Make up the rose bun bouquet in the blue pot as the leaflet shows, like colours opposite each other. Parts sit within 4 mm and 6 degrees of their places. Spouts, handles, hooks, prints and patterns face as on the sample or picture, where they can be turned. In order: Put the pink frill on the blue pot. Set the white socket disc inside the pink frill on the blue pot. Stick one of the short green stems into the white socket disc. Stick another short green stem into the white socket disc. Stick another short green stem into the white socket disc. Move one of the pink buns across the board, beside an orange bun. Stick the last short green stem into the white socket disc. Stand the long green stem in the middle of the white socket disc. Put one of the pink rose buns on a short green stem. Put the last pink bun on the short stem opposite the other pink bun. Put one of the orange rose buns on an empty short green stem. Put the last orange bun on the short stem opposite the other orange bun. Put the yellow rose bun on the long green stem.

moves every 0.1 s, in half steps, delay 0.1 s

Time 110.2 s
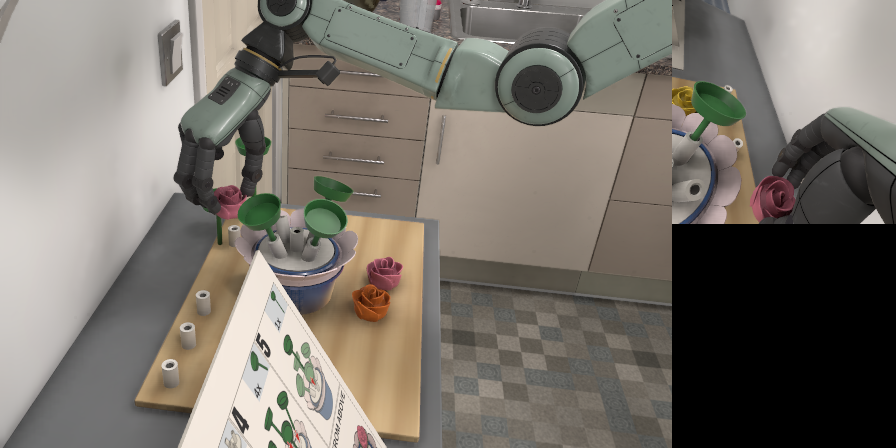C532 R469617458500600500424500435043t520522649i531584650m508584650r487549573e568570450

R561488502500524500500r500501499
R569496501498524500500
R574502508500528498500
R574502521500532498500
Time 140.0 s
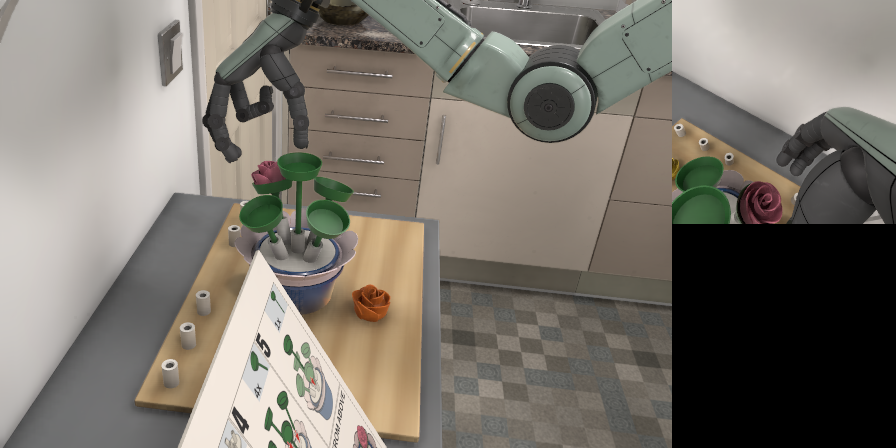C532 R482598459522593471403525505075t519509649i531603650m508603650r487548579e571573449

R549554555520516511500
R553564556520516511500
R553570554520516511500
R551570553520516511500
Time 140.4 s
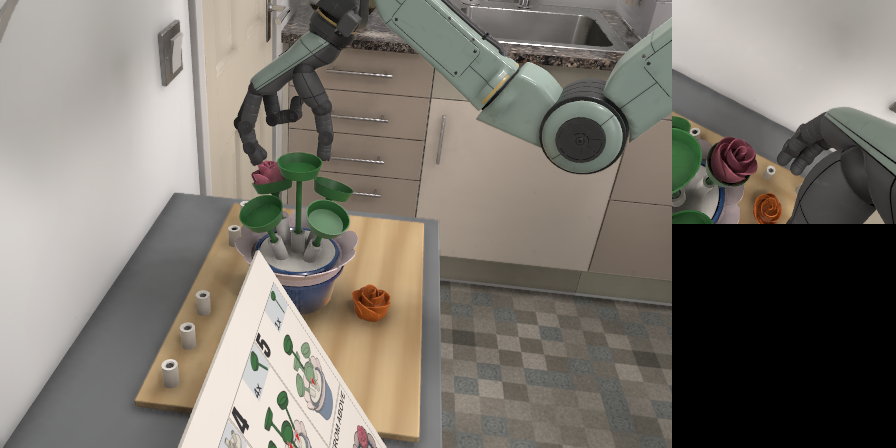C532 R491608471512598482403515519076t519508649i531603650m508604650r487548580e585584447

R548570549520514511500
R543568544518514509500
R529558530513510506500
R517542516509506505500
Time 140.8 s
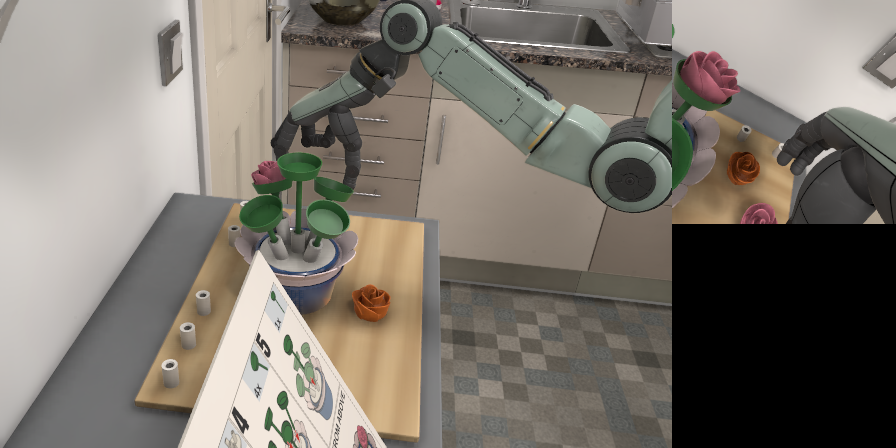C532 R501624483502600495405503532076t519508649i531603650m508604650r487548580e601594442

R507522505507504503500
hold
R498500500500500500500
hold
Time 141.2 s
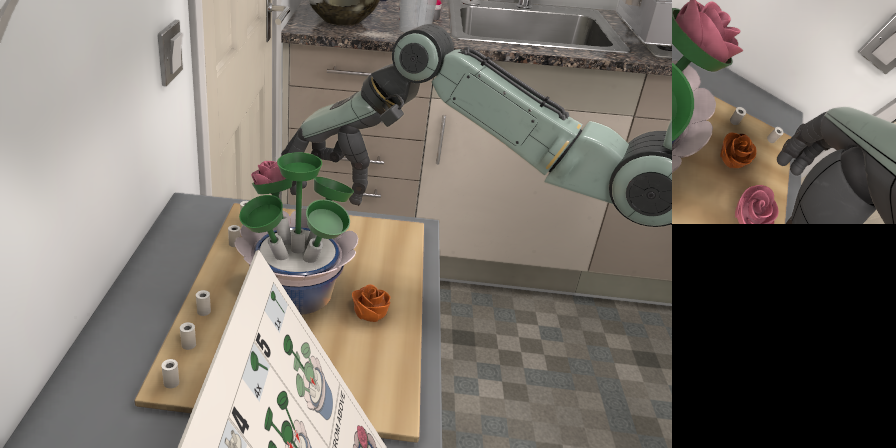C532 R503629485500600500406500535076t519508649i531603650m508604650r487548580e606596439

R500502500t500501500i500498500m500498500
R498514498t500504500i500495500m500495500
R498528498i500495500
R500538498t500504500i500495500m500495500
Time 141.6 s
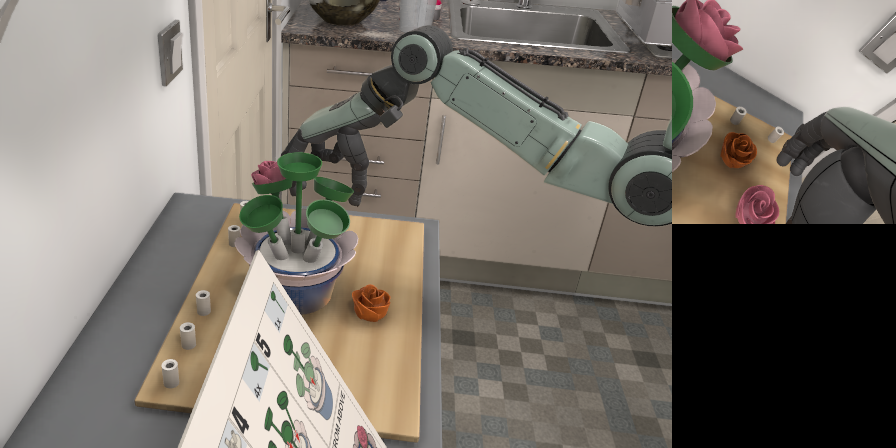C532 R503631485500600500406500535073t519509649i531602650m508602650r487548580e606596439

R500542500t500504500i500495500m500495500
R500536500t500504500i500495500m500495500
R500524500t500504500i500495500m500495500
Rt500504500i500495500m500495500
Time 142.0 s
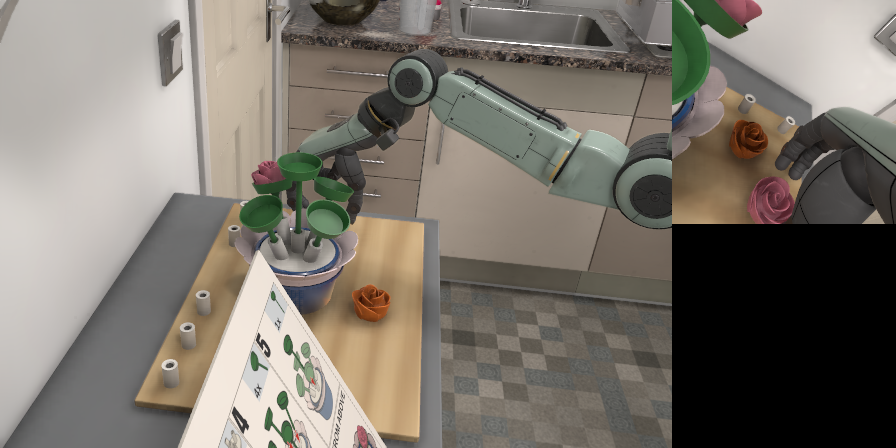C532 R503639485500600500406500535062t520514649i531595650m508596650r487548580e607597439

Rt500504500i500495500m500495500
R500500500t500504500i500495500m500495500
Rt500504500i500495500m500495500
Rt500504500i500495500m500495500
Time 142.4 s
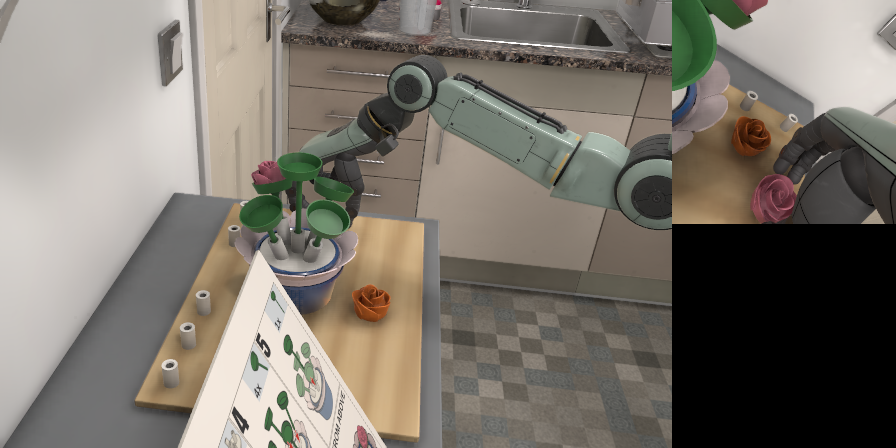C532 R503640485500600500406500535051t520519649i531589650m508590650r487548580e607597438

Rt500505500i500495500m500495500
Rt500500499i499500500m500495500
R502496500i500501500m500499500
R502480498t500505499i500497499m500499499r500500499
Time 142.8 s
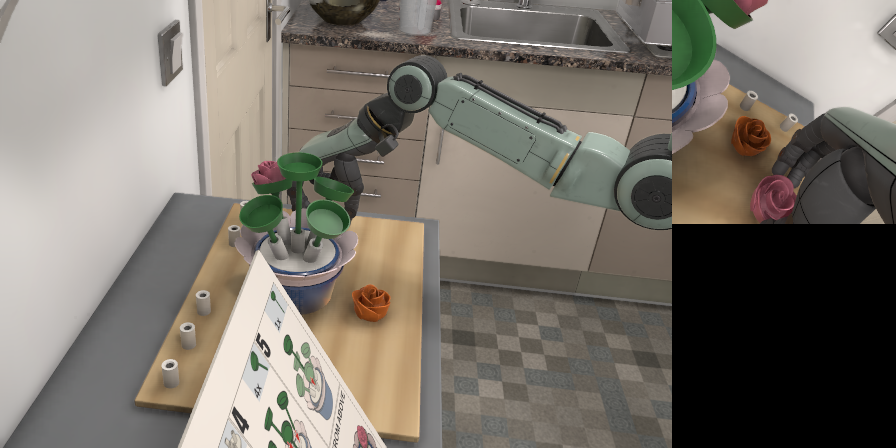C532 R503640485500600500406500535046t519520649i531586650m508584650r487548580e607597438

R499458496500498500500t500508499r500500496
R499434482502494500500t500507500
R503418465506488501500i499497500m500498500r500500496
R503410457508484501500t501505500r500500497
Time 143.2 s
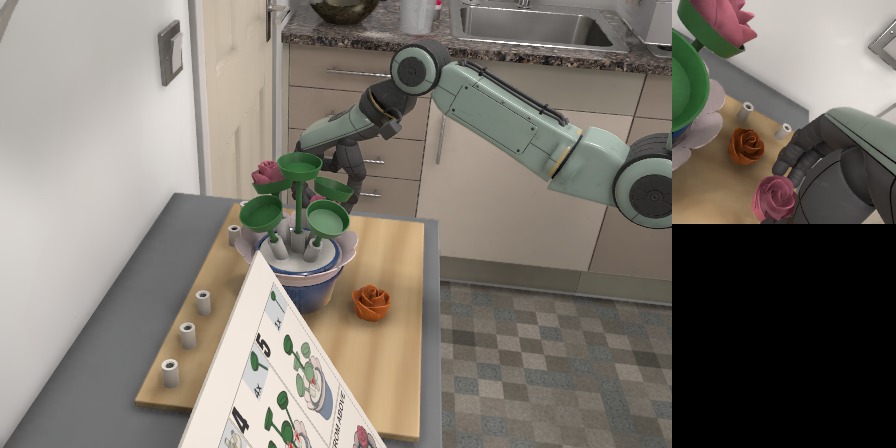C532 R503632483500600501406499533044t519522648i531586650m508585650r487548577e606596438

R502408451506482501500r500500497
R502408449506482501500r500501497
R504410447506480501500
R505410442508478501500
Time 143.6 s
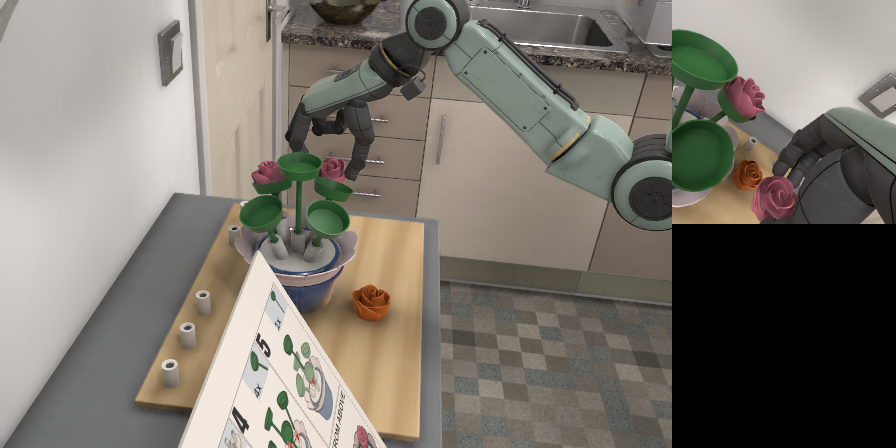C532 R503612473497600507402496520043t519522649i531585650m508584650r487549573e605596437

R506414438508478501500
R507418432508476501500
R507424428510474500500t500506499i500496499m500497499r500501499
R510436420511472502500
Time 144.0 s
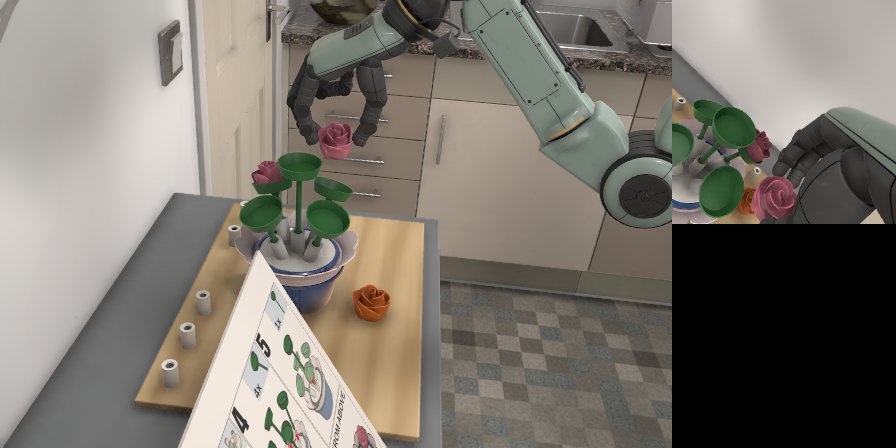C532 R505593460494599513400494503043t520523649i530585650m508584650r487549572e599594435

R510448411512468502500
R514470409512466502500
R514494411512466502500
R511518419512466502500
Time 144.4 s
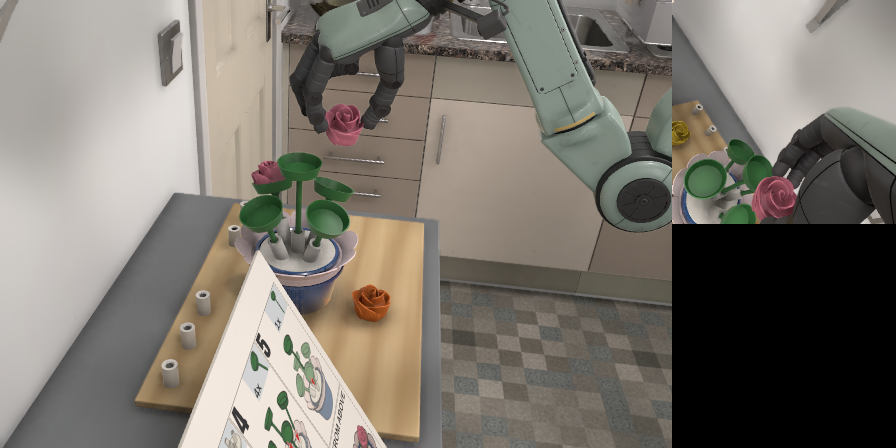C532 R507582442488597521402492479041t519523648i531584650m508583650r487550571e596594430

R505536432512466502500
R497556456512468502500
R491572479511472502500
R489566498507482503500
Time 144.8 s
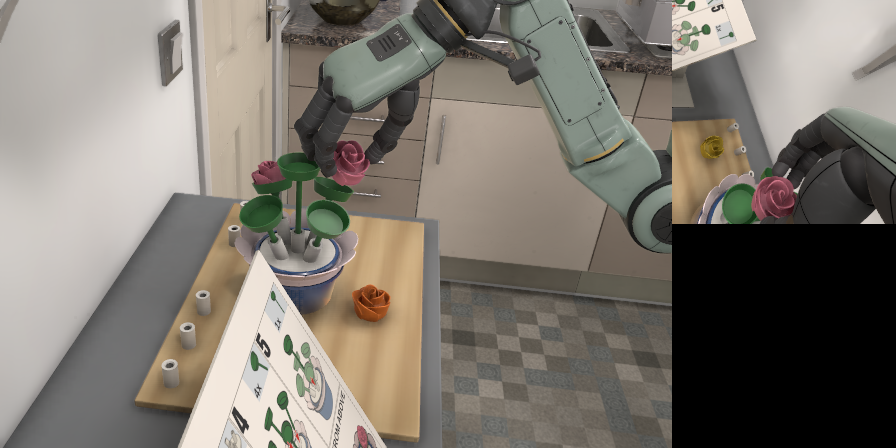C532 R508589428480594528411495455041t519524648i531584650m508583650r487550571e603597425

R491546506502490502500
R495522507
R498508502
hold
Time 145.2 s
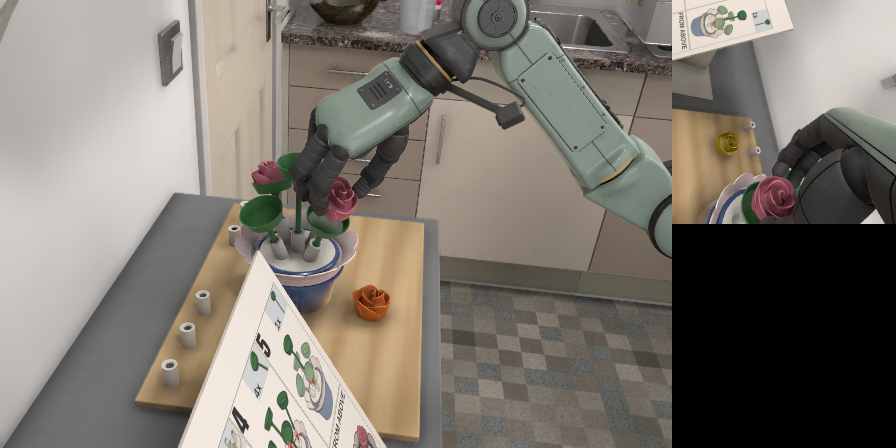C532 R506599428477593529416495446041t519524648i531584650m508583650r487550571e609599425

hold
R496506503
R493516505
R493520505
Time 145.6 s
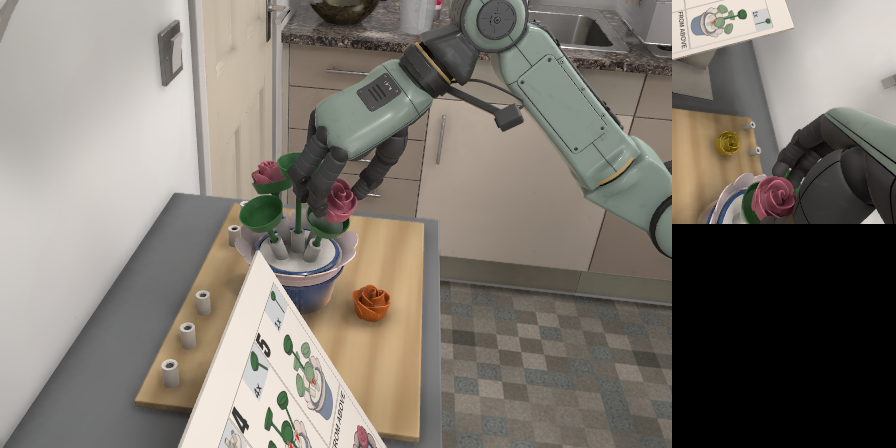C532 R505600428477593528416495446041t519524648i531584650m508583650r487550571e610599425

R495518505
R497512505
R498508502
R500504502
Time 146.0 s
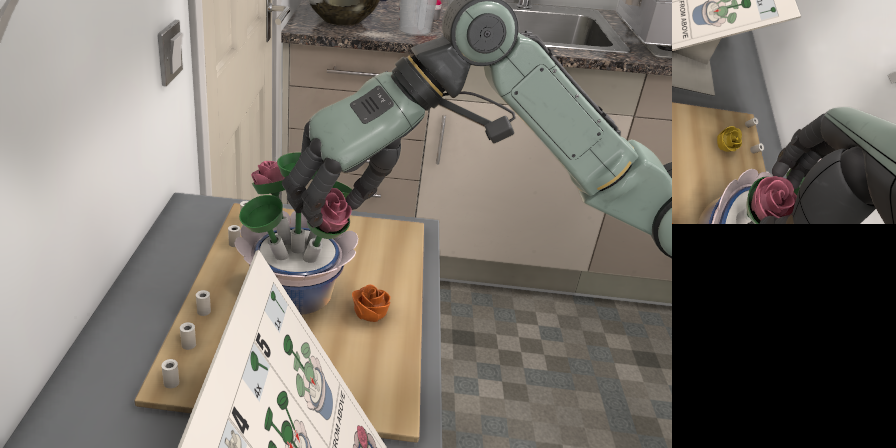C532 R504604429477593528416495446041t519524648i531584650m508583650r487550571e611599425

R500502502
Rt501504500m499497499
hold
hold
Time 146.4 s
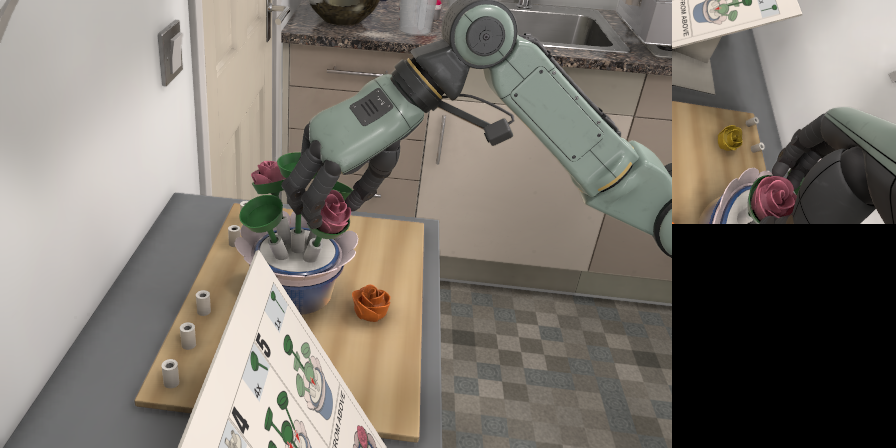C532 R504605429476593528416495446041t519524648i531584650m508583649r487550571e611599425

R500500500502496500500t500503500i500499500m500499500
R500500500502494500500t499500500i500501500m501501500
hold
Rt500499500i500501500m500502500
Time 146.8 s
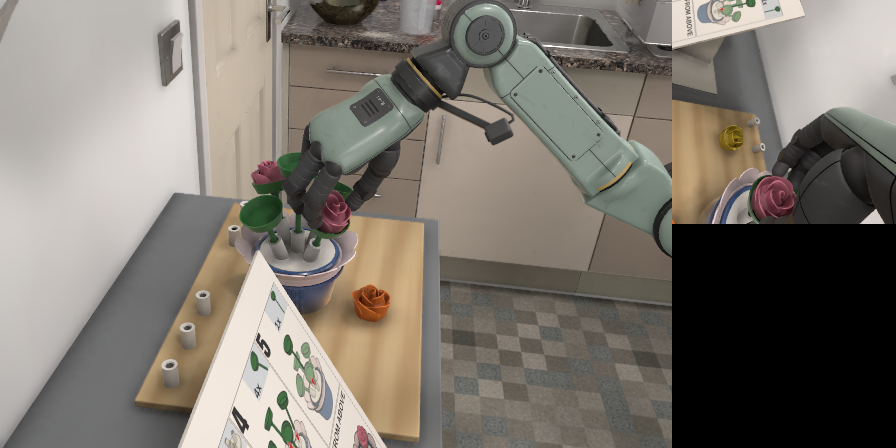C532 R504605429476593529417496444041t520523649i531584650m508583649r487550571e611599425

Ri500501500
Rt500498500i500502500m500502500
Rt500495499i500505500m500505500
R500498498t500492500i500510500m500511500r500499504
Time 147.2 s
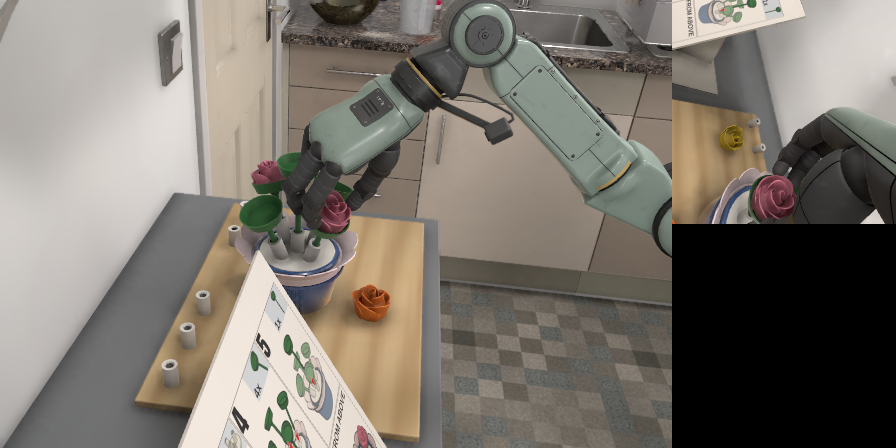C532 R504605429476593529417496444045t519522649i531586650m508585649r487550571e611599425

R505482493t500490500i500512500m500513500r500499506
R509462491t500489500i500513500m500514500r500499506
R509446493498506498500r500499505
R508438499493514497500t500497500i500505500
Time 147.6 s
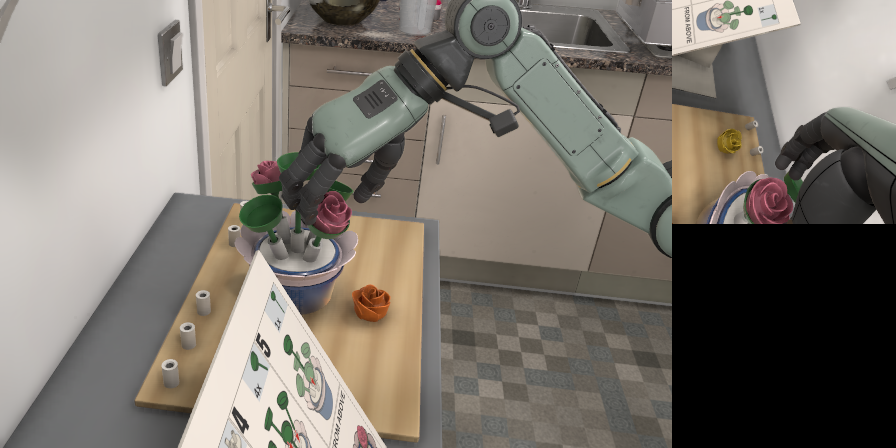C532 R505601428476593529417496444068t519511649i531599650m508598650r487549576e610599425

R496446523489522498500m500502500
R482460550485528496500r500500501
R470476567483530497500
R464486577483530497500
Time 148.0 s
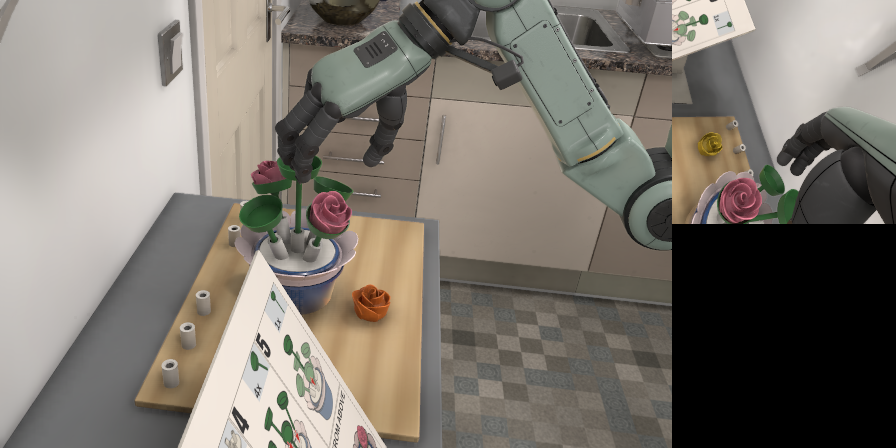C532 R504589433482595525409493458076t519508649i531603650m508603650r487548579e601596427

R463492583486532498500
R463496585486532498500
R465506583486530498500
R464516579486530498500
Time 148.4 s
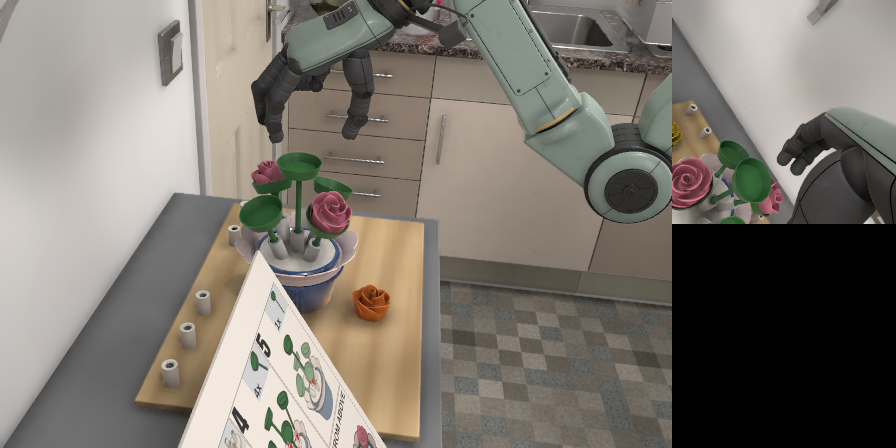C532 R496587450489598515402492482076t519508649i531603650m508604650r487548580e592591435

R467530572486532498500
R470546566486532498500
R476566554486530498500
R481580546486530498500
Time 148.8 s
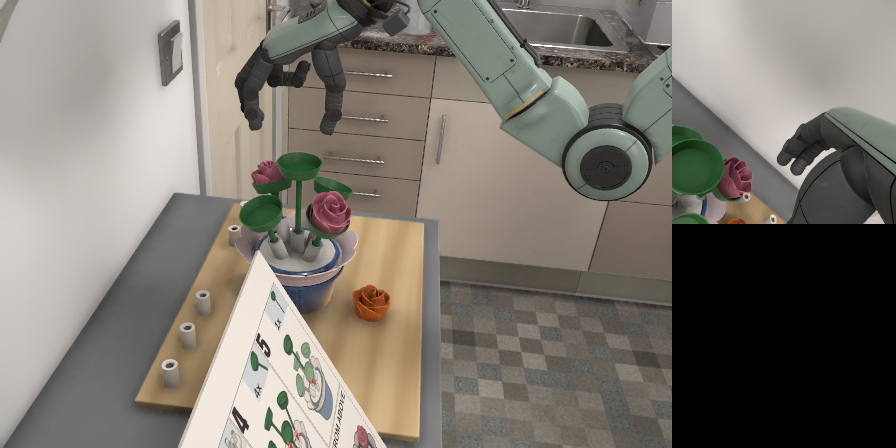C532 R489594466494600505400494507076t519508649i531603650m508604650r487548580e588588441

R485590535488528500500
R490596524490526500500
R494598515492522499500
R497590509492518499500
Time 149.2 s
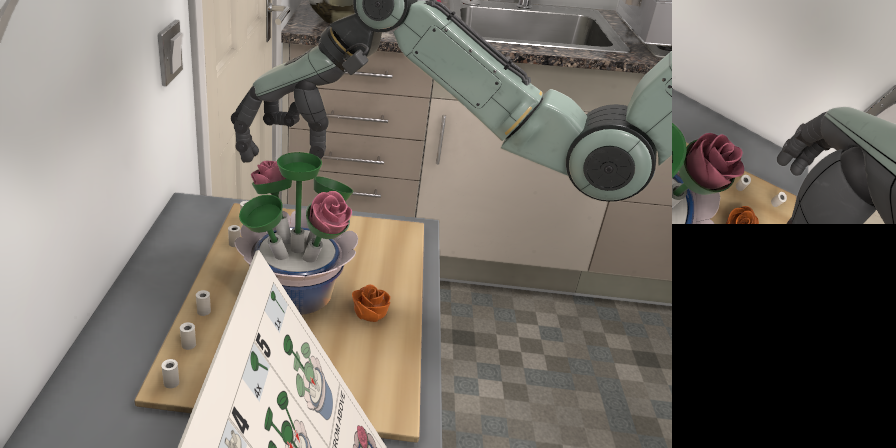C532 R486613474496600495404498529076t519508649i531603650m508604650r487548580e591589442

R501572504494514501500
R500548500498510500500
R500524498
R502508498
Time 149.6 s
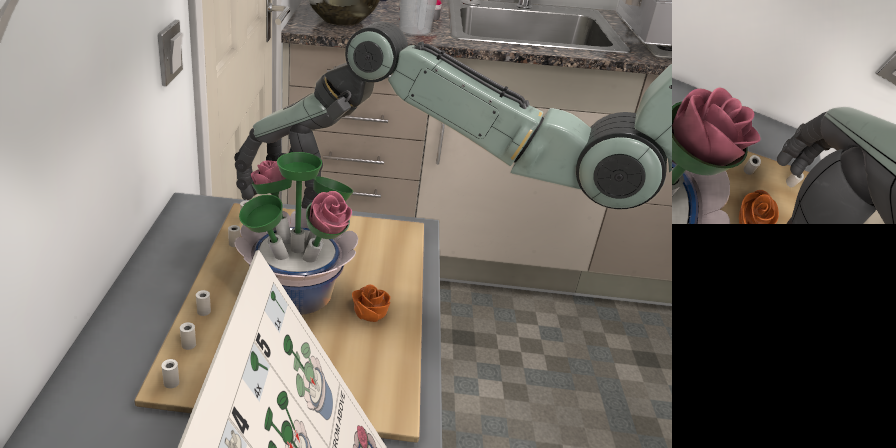C532 R485628476496599490408500539076t519508649i531603650m508604650r487548580e594591441

hold
hold
R498514500t500502500i500498500m500498500
R498530500t500505500i500494500m500495500
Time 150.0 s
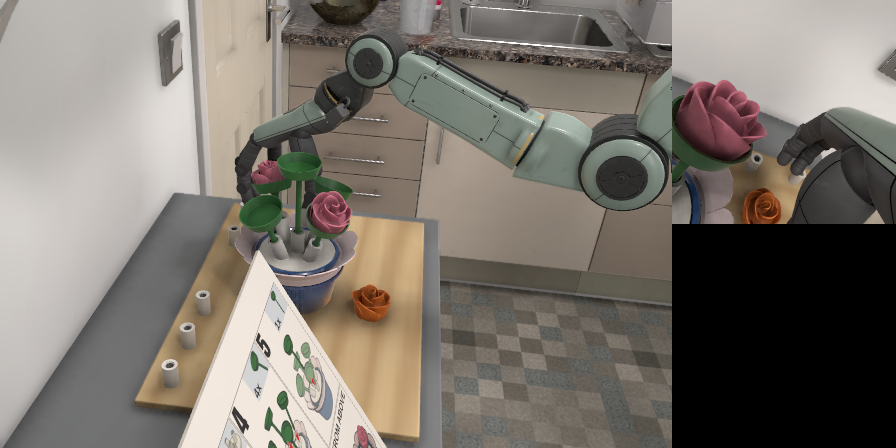C532 R485629475496599491408500540076t519508649i531603650m508604650r487548580e594591440

R500540498
R500542498t500505500i500495500m500495500
R500534500t500504500i500495500m500495500
R500522500t500504500i500495500m500495500
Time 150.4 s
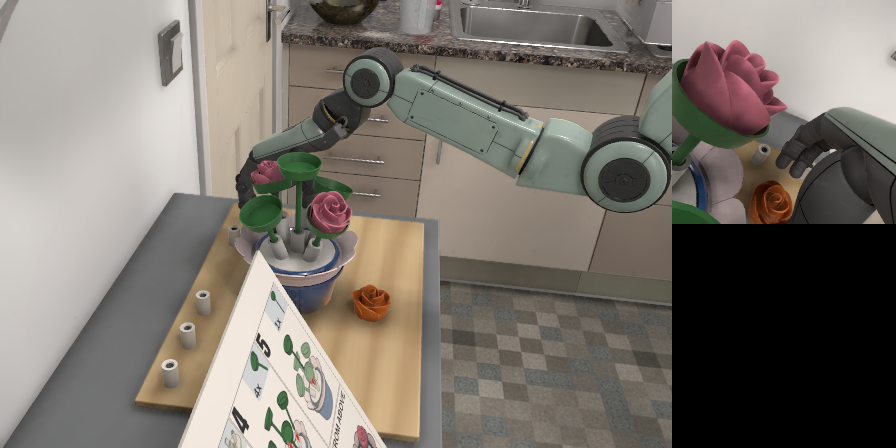C532 R485637475496599491408500540066t519513649i531598650m508599650r487548580e595592440

R500510500t500504500i500495500m500495500
Rt500504500i500495500m500495500
R500500500t500504500i500495500m500495500
Rt500504500i500495500m500495500
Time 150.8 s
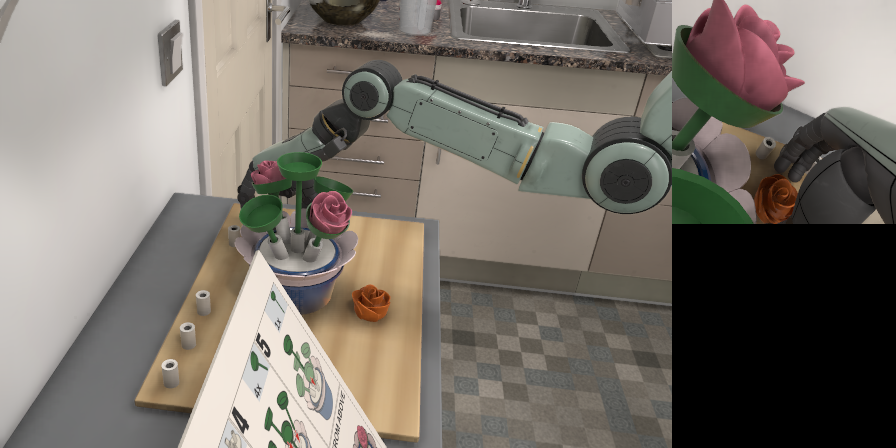C532 R485640475496599491408500540055t519518649i531592650m508592650r487548580e596592440

Rt500504500i500495500m500495500
Rt500504500i500495500m500495500
Rt500499500i499500500m500495500
R500496500t500502500i500499500m500499500
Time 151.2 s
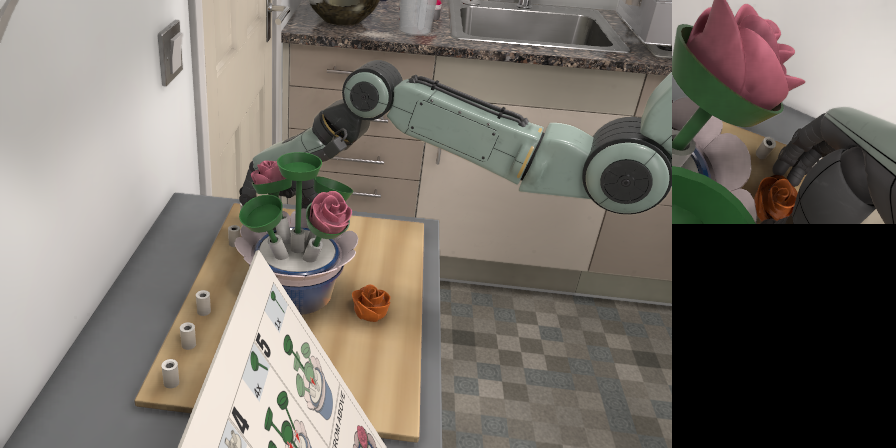C532 R485640475496599491408500540047t519521649i531587650m508587650r487548580e596592440

R500478500t501506499i500498499r500500498
R500456500498500502500t501507499r500500496
R502430500495502505500t500507499i500497499m500498499
R506408499493506505500i499497500m500497499r500500496
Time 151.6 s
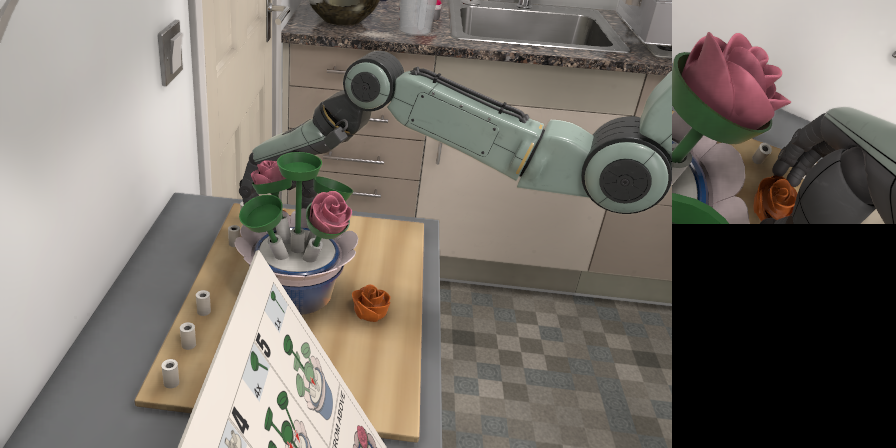C532 R485635475495599490408499540045t520522648i531586650m508587650r487549578e596592440

R510398496491508507500t500505500r500500497
R515398492489508510500r500500497
R526402484487508510500
R536408474485508510500r500501498
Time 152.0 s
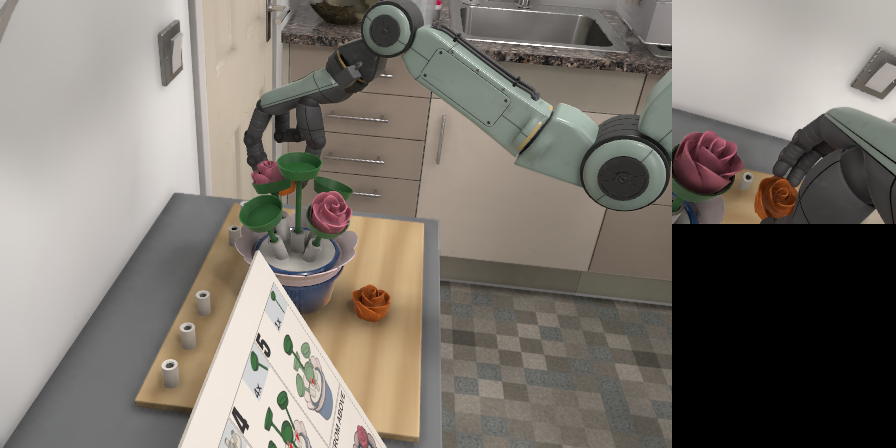C532 R487614474488598485411496545044t519523649i530586650m508586650r487549573e596592441

R555430461484510513500
R569452449482512515500
R575476439482512515500
R571496438484510513500t500505499i500496499m500496499
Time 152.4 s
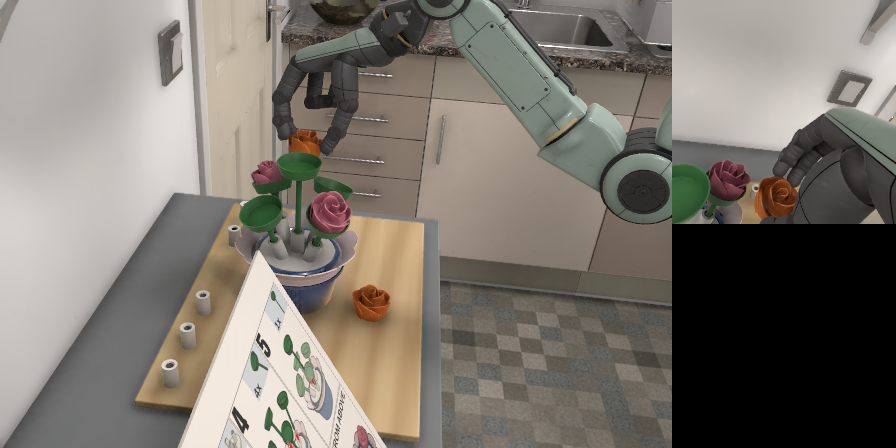C532 R497598466476594475415492552043t519523649i530586650m508586650r487550572e604596438

R551512451487508510500
R528520469491506507500
R510516484494502503500
hold
